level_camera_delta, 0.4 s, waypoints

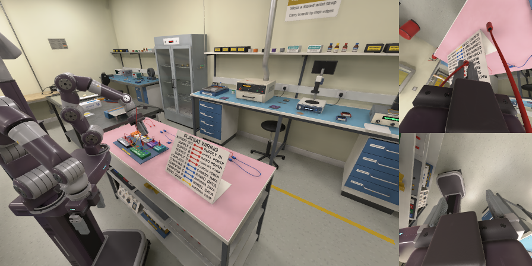R -415 557 399, 0 100 0, -3 0 -100, 94. L -350 471 899, 44 86 -24, 19 17 97, 11. Base. Camera 773, -2 47 88, 100 3 0

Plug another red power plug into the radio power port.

R500500500 L463527574472421513489 B500500500
